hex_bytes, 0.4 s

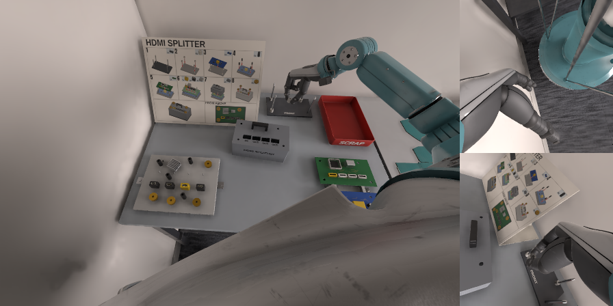R 211 438 506, -11 99 -8, -58 0 82, 1, tips 15 36 124, 16 58 126, 7 45 62. L -203 835 -239, 31 70 -64, 28 -71 -65, 96, tips 15 12 123, 21 -106 124, 4 -106 125. Base. Head -26 57. Camera 1430, 0 84 54, 100 0 0

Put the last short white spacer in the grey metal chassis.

3607617AF7E3806882FFF800800800800800800800800800800800800800800800000800800800800800800800800800800800800800800
